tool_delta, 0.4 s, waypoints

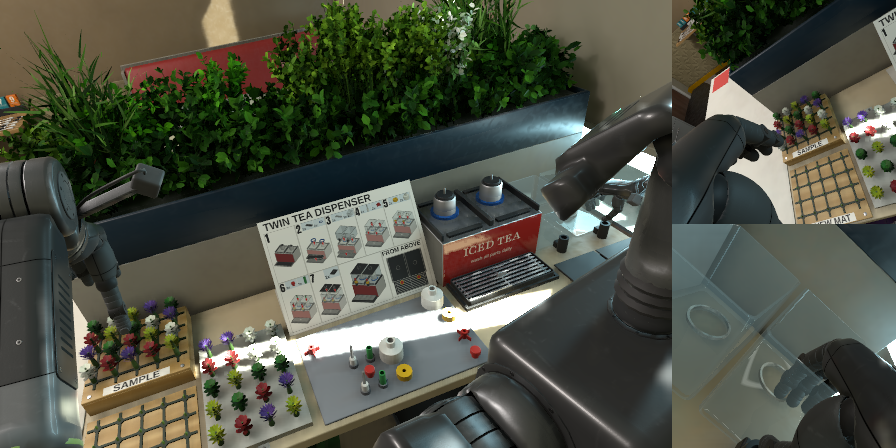R 660 795 1078, -13 96 24, -46 -27 84, 34, tips 15 22 124, 21 71 125, 4 71 125, -12 72 122, -28 74 109. L -325 356 411, 0 100 0, 51 0 -86, 96, tips 15 12 123, 21 -106 124, 4 -106 125, -13 -107 122, -28 -104 102. Base. Camera 1670, -7 56 82, 99 13 0

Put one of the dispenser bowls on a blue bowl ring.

R500500500500500500489t500506500i500493500m500492500r500491500l500492500 L500500500 B500500500
